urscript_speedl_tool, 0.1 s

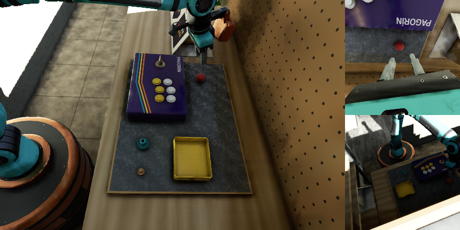R 141 472 583, 23 97 7, -30 0 95, 40. Camera 600, 6 83 56, 100 -8 0

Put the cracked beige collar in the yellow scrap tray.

speedl(in_tool([0.160, 0.087, -0.070, -0.04, -0.69, -0.14]), a=5)
rq_move(163)
